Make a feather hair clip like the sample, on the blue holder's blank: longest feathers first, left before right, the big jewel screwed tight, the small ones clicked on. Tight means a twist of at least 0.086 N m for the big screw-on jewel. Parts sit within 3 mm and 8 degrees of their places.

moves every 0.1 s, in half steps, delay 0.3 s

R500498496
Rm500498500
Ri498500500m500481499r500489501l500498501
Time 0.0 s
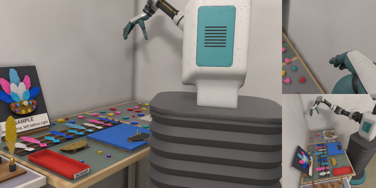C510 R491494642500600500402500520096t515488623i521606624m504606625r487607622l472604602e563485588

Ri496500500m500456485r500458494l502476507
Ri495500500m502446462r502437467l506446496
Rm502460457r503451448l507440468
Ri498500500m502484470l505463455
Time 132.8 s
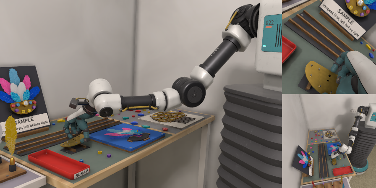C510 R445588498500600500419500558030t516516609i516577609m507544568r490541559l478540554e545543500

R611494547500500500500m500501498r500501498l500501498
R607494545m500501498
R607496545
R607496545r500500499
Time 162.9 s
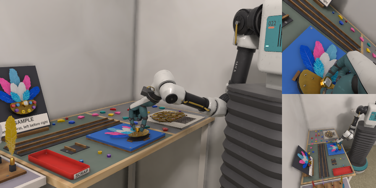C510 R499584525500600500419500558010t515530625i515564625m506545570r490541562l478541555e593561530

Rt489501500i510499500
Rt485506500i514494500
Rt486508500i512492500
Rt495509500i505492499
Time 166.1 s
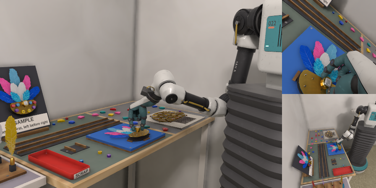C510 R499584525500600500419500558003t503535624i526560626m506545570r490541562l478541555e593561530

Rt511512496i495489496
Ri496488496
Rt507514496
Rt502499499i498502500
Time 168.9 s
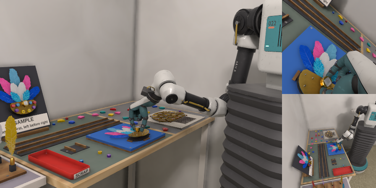C510 R499584525500600500419500558013t515528624i515567626m506545570r490541562l478541555e594561530

Rt486508500i513493500
Rt493509500i506492500
Rt502510499i499490498
Rt509512499i494488497
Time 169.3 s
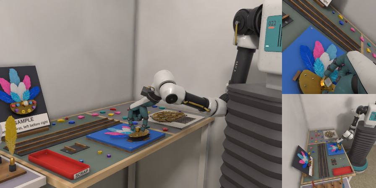C510 R499584525500600500419500558012t503529624i526566626m506545570r490541562l478541555e593561530

Rt510511498i494488496
Rt511507499i495492497
Rt511506499i495492497
Rt512507498i494492496
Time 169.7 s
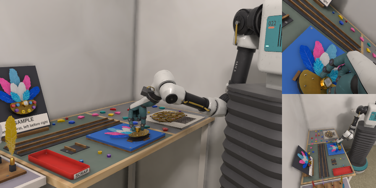C510 R499584525500600500419500558000t501537624i528559625m506545570r490541562l478541555e593561530

Rt512508497i494491496
Rt512509497i494491496
Rt512511496i494490496
Rt511512496i494489496
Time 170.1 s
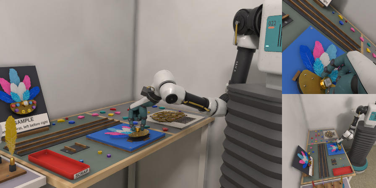C510 R499584525500600500419500558004t505534624i525561626m506545570r490541562l478541555e594561530

Rt510513496
Ri499488497
Rt502498499i499503500
Rt501495500i499505500
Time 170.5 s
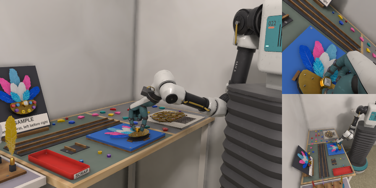C510 R499584525500600500419500558009t513530624i516564625m506545570r490541562l478541555e594561530

Rt499496500i501504500
Rt493499500i506502500
Rt487503500i512497500
Rt485507500i514493500
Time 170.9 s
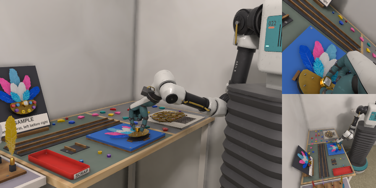C510 R499584525500600500419500558014t516527624i515568625m506545570r490541562l478541555e594561530

Rt490508500i510492500
Rt499509500i502491499
Rt506511499i495489497
Rt510512498i493488496
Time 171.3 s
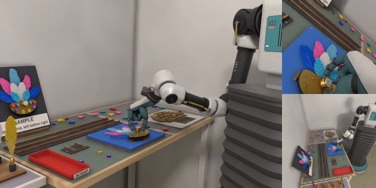C510 R499584525500600500419500558009t501530624i529564626m506545570r490541562l478541555e593561530

Rt511507499i495491497
Ri495492497
Rt511507499i495492497
Rt511508498i494492497
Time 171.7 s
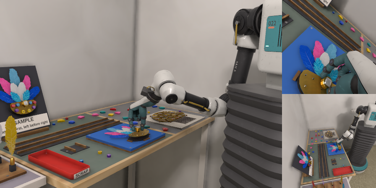C510 R499584525500600500419500558000t501537624i528559625m506545570r490541562l478541555e593561530

Rt511509497i493491496
Rt512510496
Rt511512496i494489496
Rt510513495
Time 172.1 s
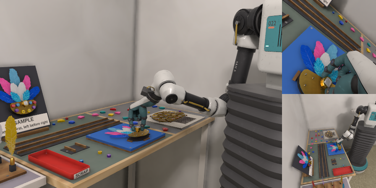C510 R499584525500600500419500558005t506533625i524562626m506545570r490541562l478541555e593561530

Rt508514496
Rt503500500i499501500
Rt501496500i499504500
Ri499505500
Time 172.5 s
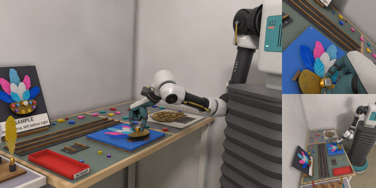C510 R499584525500600500419500558009t514530624i516564626m506545570r490541562l478541555e594561530

R499498497t496498499i504503499
Rt489501500i510499500
Rt484505500i514495500
Rt486508500i512492500
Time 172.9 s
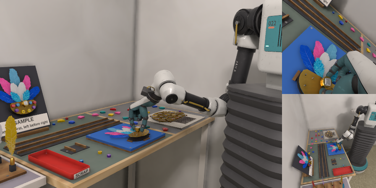C510 R499584525500600500419500558015t516527624i515569626m506545570r490541562l478541555e593561530

Rt495509499i505492499
Rt504511499i497490498
Rt510512499i493488497
Rt511507500i494491498
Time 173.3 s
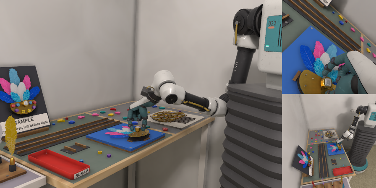C510 R499584525500600500419500558007t498532625i531563625m506545570r490541562l478541555e593561530

hold
Rt511507499i495492497
Rt511508498
Rt512509497i494491496
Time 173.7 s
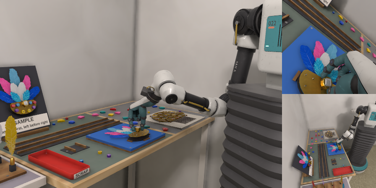C510 R499584525500600500419500558001t502536625i527559626m506545570r490541562l478541555e593561530

Rt512510496i494491496
Rt512511496i494490496
Rt511513496i496489496
hold
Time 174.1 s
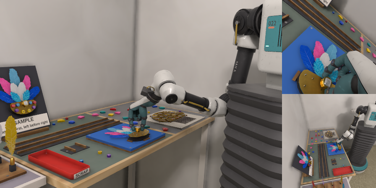C510 R499584525500600500419500558006t507532625i523562626m506545570r490541562l478541555e593561530

Rt504501499i498501500
Rt502498499i498503500
Rt502496499i499505500
Rt499497500i501503500
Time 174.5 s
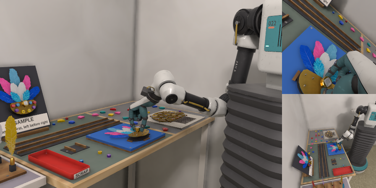C510 R499584525500600500419500558010t514530625i516564626m506545570r490541562l478541555e593561530

Rt492499500i507501500
Rt486504500i513496500
Rt485508500i514493500
Rt491509500i508492499
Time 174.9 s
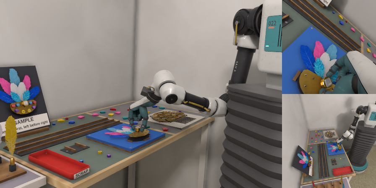C510 R499584525500600500419500558016t515526624i516569626m506545570r490541562l478541555e593561530

Rt500510500i500491499
Rt508512499i494488497
Rt510512498i493488496
Rt511507499i495492497
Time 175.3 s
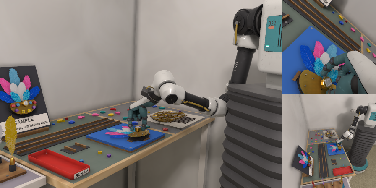C510 R499584525500600500419500558004t499534624i531561625m506545570r490541562l478541555e593561530

Rt512506499i495492497
Ri495492497
Rt512508498i494491497
Rt512510497i494491496
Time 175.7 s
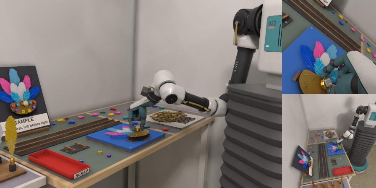C510 R499584525500600500419500558001t502536624i527559625m506545570r490541562l478541555e593561530

Rt512511496i494490496
Rt511512496i495489496
Rt509513495i496488496
Rt508514495
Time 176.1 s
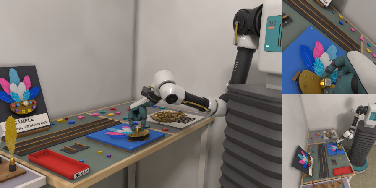C510 R499584525500600500419500558007t508531625i522563626m506545570r490541562l478541555e593561530

Rt502499499i498502500
Rt501496500i500505500
Rt500496500i500505500
Rt494498500i505503500
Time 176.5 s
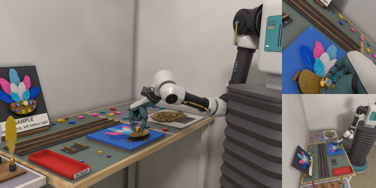C510 R499584525500600500419500558010t516530624i515564625m506545570r490541562l478541555e593561530

Rt488502500i511498500
Rt484507500i514494500
Rt489509500i511492500
Rt497509500i503492499
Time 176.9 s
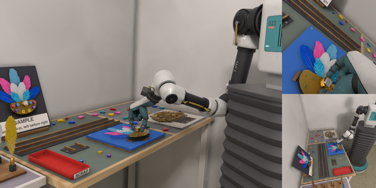C510 R499584525500600500419500558016t512526624i518569626m506545570r490541562l478541555e593561530

Rt505511499i496489498
Rt510512498i493488496
Rt511507499i495491497
Ri495492497
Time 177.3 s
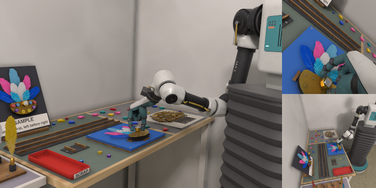C510 R499584525500600500419500558002t500535624i530560625m506545570r490541562l478541555e593561530

Rt511507499i495492497
Rt511508498i494492497
Rt512509497i494491496
Rt512510497i494490496
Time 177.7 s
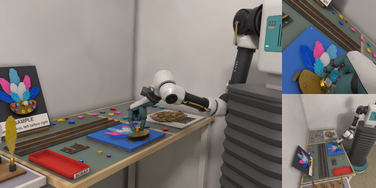C510 R499584525500600500419500558002t503535624i527560625m506545570r490541562l478541555e593561530

Rt512511496i495489496
Rt510513496i496489496
Rt509514495
Rt503500499i498501500
